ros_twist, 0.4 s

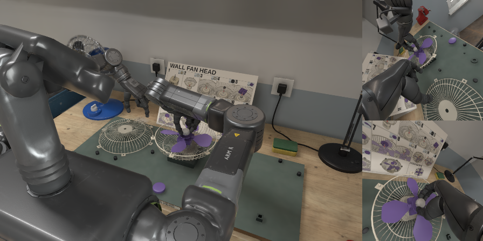R 543 2 148, 1 0 -100, 81 -59 0, 22, tips 15 28 124, 24 65 125, 6 66 124, -10 43 56, -22 42 51. L 550 212 171, 0 -1 -100, 2 100 -1, 48, tips 15 -4 125, 14 -89 126, 6 -44 74, -10 -40 66, -22 -39 59. Base. Camera -187 -304 714, 76 34 -55, 40 -92 -1

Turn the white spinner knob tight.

right_twist: {linear: {x: 0.000, y: 0.000, z: -0.002}, angular: {x: 0.00, y: -0.01, z: -1.11}}
right_gripper: {position: 0.020}
right_thumb: {thumb_x: -0.008, thumb_y: -0.035, thumb_z: 0.008}
right_index: {index_x: 0.002, index_y: 0.009, index_z: 0.004}
right_middle: {middle_x: 0.000, middle_y: 0.012, middle_z: 0.004}
right_ring: {ring_x: 0.000, ring_y: 0.000, ring_z: 0.000}
right_little: {little_x: 0.000, little_y: 0.000, little_z: 0.000}
left_twist: {linear: {x: 0.001, y: 0.001, z: -0.001}, angular: {x: 0.00, y: 0.00, z: 0.00}}
left_gripper: {position: 0.047}
left_thumb: {thumb_x: 0.000, thumb_y: 0.000, thumb_z: 0.000}
left_index: {index_x: 0.000, index_y: 0.000, index_z: 0.000}
left_middle: {middle_x: 0.000, middle_y: 0.000, middle_z: 0.000}
left_ring: {ring_x: 0.000, ring_y: 0.000, ring_z: 0.000}
left_little: {little_x: 0.000, little_y: 0.000, little_z: 0.000}
cmd_vel: {linear: {x: 0.000, y: 0.000}, angular: {z: 0.000}}
